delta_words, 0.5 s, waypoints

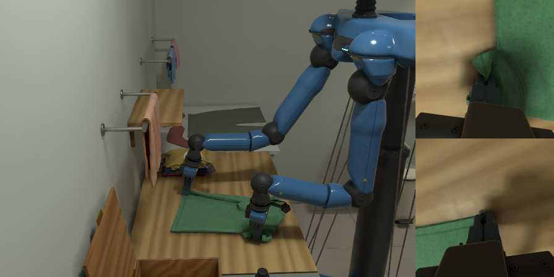R -99 884 1566, -22 97 -6, 15 9 98, 6. L 167 886 1254, -2 99 11, 31 -10 94, 4. Base. Camera 901, 0 38 92, 100 1 0

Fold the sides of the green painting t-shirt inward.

R left 11 up 5 near 7 tipaway 5 ccw 1 tipleft 1 close 5 L down 1 tipaway 0 close 3 B500500500
